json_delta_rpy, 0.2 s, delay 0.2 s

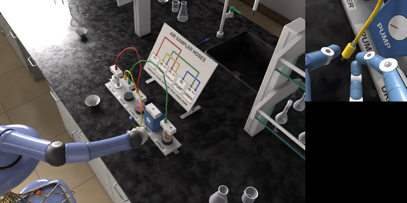R 668 -232 863, 47 48 -74, 69 -72 -3, 20, tips 0 -36 147, 8 4 147, -7 4 147. Base. Camera 185 -993 2152, 39 53 -76, 81 -59 0

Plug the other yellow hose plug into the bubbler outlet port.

{"arm": {"position": {"x": 3.5, "y": 3.4, "z": -5.5}, "grip": 0.13}}
